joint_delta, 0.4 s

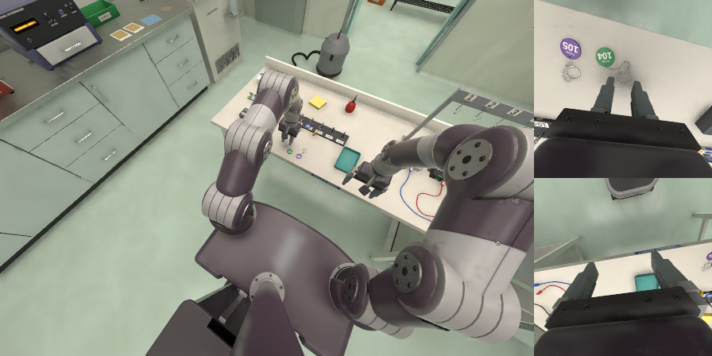R joints -11 13 29 105 0 32 11, 398 -122 148, 0 0 -100, 0 100 0, 94. L joints 7 55 15 73 0 38 -5, 537 247 27, -1 0 -100, -4 100 0, 32. Torso joints 761. Camera -4 33 766, 37 23 -90, 53 -85 0

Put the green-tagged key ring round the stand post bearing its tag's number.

R500501500500500500500500 L500522504487500486500500
